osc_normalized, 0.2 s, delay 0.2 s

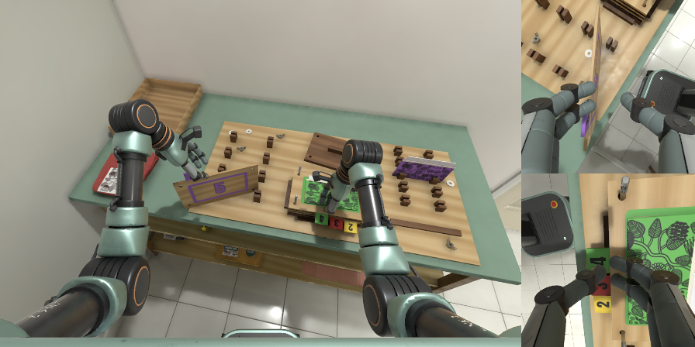R 508 -202 940, -4 16 -99, 98 -18 -7, 3, tips 0 -11 145, 12 10 146, -12 10 147. L 552 162 1069, 13 -40 -91, -95 -32 0, 28, tips 0 23 145, 12 -22 147, -12 -22 147. Base. Head 0 54. Camera 128 -1 1641, 58 0 -81, 0 -100 0

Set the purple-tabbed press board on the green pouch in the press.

[-0.002, -0.042, -0.021, -0.068, -0.020, -0.012, 0.94, 0.000, 0.000, 0.000, 0.000, 0.000, 0.000, 0.000, 0.000, 0.000, 0.054, -0.031, -0.013, -0.004, -0.003, -0.014, 0.56, 0.000, 0.000, 0.000, 0.000, 0.000, 0.000, 0.000, 0.000, 0.000, 0.000, 0.000, 0.000, 0.000, 0.000]
